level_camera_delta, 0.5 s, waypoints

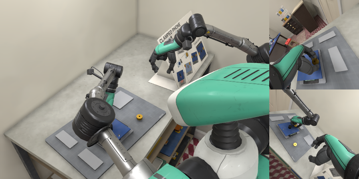R 105 544 779, -1 100 0, -96 -1 29, 34, tips 15 22 124, 24 71 125, 6 72 125, -10 41 66, -21 39 60. L -150 735 685, -1 100 0, 43 0 90, 23, tips 16 -29 124, 24 -66 125, 6 -67 125, -10 -40 65, -21 -39 59. Base. Camera 795, -1 64 77, 100 1 0

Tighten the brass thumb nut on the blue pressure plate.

R500500500500500500499t500499500l500500500 L501500498499624499484t499490498i500506499m500505499r500500496l500500495 B500500500
